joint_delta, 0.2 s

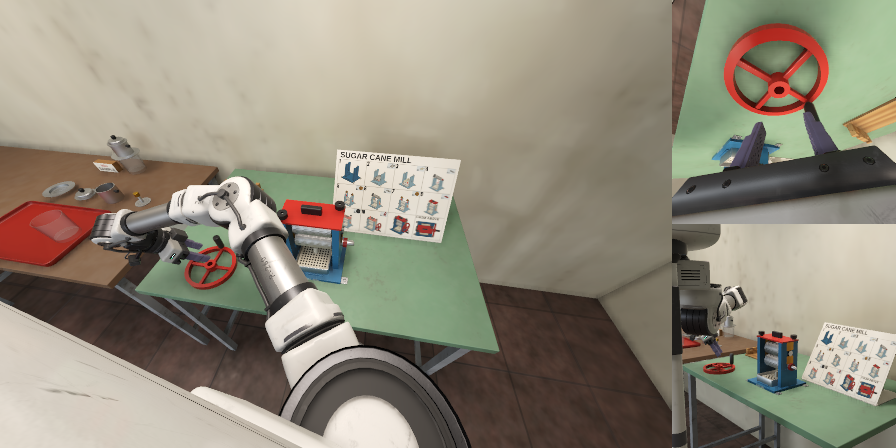R joints -45 98 -115 67 -93 93 139, 503 560 93, 45 -24 -86, 49 87 1, 54. Torso joints 679. Base. Camera 245 25 670, 64 22 -73, 32 -95 0

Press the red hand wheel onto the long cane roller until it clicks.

R502501500503499499501500 B500500500
